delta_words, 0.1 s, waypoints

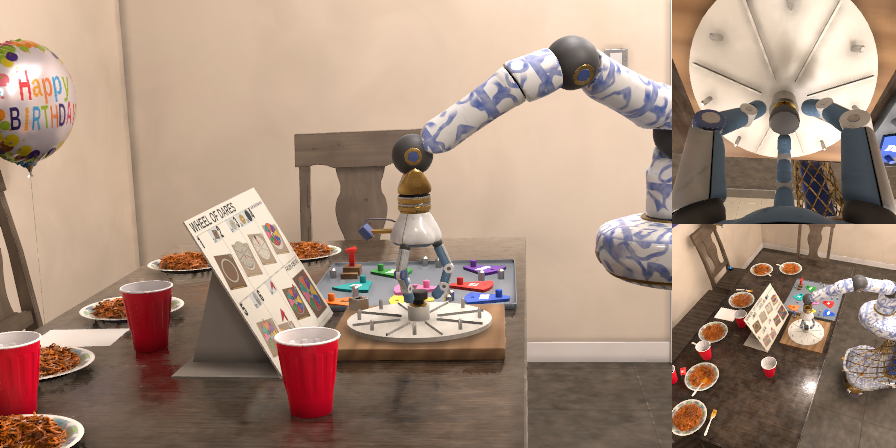R 128 446 1931, 0 100 0, 56 0 83, 47, tips 0 -32 146, 28 15 146, -27 16 146. Base. Camera 1292, -1 16 99, 100 5 0

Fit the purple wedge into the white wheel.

R up 3 open 1t500500500i500500500m500500499 B500500500
